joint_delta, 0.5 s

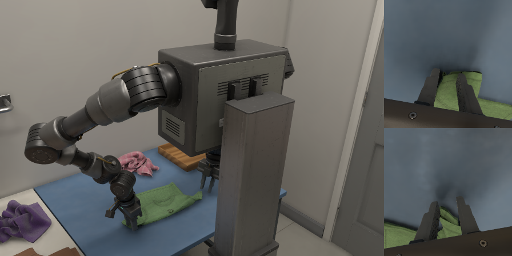R joints 57 32 -123 106 -31 -38 32, 309 -184 825, 6 18 -98, -91 -40 -13, 28. L joints 52 38 -123 111 -26 -45 56, 269 207 824, 8 -17 -98, 99 10 6, 28. Torso joints 945. Base. Camera -767 727 1755, 72 -55 -41, -59 -81 4

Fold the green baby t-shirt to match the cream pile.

R523504520544429486607500 L528500511542428489569500 B500500500
